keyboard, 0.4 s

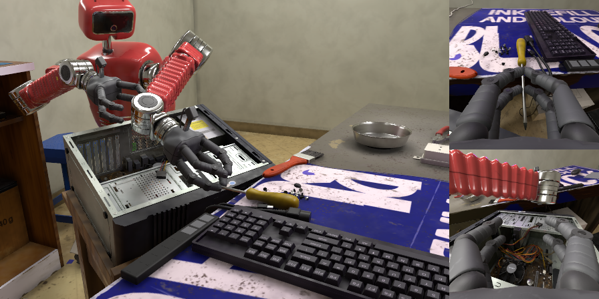R -241 237 1017, 76 31 -57, -63 13 -76, 70, tips 18 -43 146, 18 43 147, -18 43 147, -18 -43 147. L -13 325 755, 70 44 -56, -63 0 -78, 0, tips 18 6 146, 18 -6 147, -18 -9 146, -18 8 146. Camera 1104, -1 33 94, 100 2 0

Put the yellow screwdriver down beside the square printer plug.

L> a9 s18 q2 thumb 0 1 0 index 0 -1 1
